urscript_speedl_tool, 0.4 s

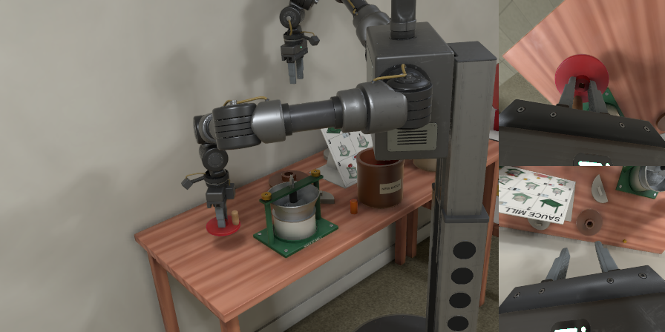R 108 506 1725, 0 100 0, -49 -1 -87, 48. L -160 770 1270, -1 100 1, 14 0 99, 24. Base. Camera 1707, -5 43 90, 99 11 0

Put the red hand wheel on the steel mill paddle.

speedl(in_tool([0.000, 0.000, 0.000, 0.00, 0.00, 0.00]), a=5) # right
rq_move(143) # right
speedl(in_tool([-0.104, 0.066, -0.183, 0.01, 0.01, -0.61]), a=5) # left
rq_move(255) # left
set_base([0.000, 0.000, 0.000])
